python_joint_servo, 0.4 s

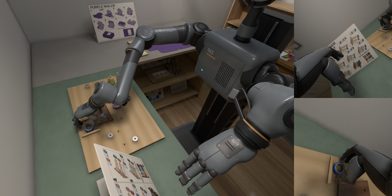R joints 87 35 -98 71 61 -62 91, 745 -94 48, -1 -1 -100, 93 -38 0, 53, tips 17 12 123, 27 81 125, 6 82 125, -13 40 66. L joints 20 73 10 131 70 -96 41, 498 322 269, 0 0 -100, -100 0 0, 96, tips 17 13 122, 29 -106 123, 6 -107 125, -18 -107 121. Torso joints 572. Base. Camera 707 388 660, -34 -62 -71, -90 44 5
right.servo_j([1.519, 0.604, -1.707, 1.241, 1.056, -1.086, 1.584])
right.gripper.move(0.053)
right.move_thumb(0.017, 0.012, 0.123)
right.move_index(0.027, 0.081, 0.125)
right.move_middle(0.006, 0.082, 0.125)
right.move_ring(-0.013, 0.040, 0.066)
left.servo_j([0.342, 1.271, 0.180, 2.290, 1.222, -1.675, 0.719])
left.gripper.move(0.096)
left.move_thumb(0.017, 0.013, 0.122)
left.move_index(0.029, -0.106, 0.123)
left.move_middle(0.006, -0.107, 0.125)
left.move_ring(-0.018, -0.107, 0.121)
torso.move(0.572)
base.move(0.000, 0.000, 0.000)

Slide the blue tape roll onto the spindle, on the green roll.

right.servo_j([1.507, 0.590, -1.729, 1.225, 1.047, -1.062, 1.600])
right.gripper.move(0.041)
right.move_thumb(0.017, 0.018, 0.123)
right.move_index(0.026, 0.074, 0.125)
right.move_middle(0.006, 0.074, 0.125)
left.servo_j([0.351, 1.274, 0.179, 2.286, 1.229, -1.680, 0.719])
torso.move(0.569)
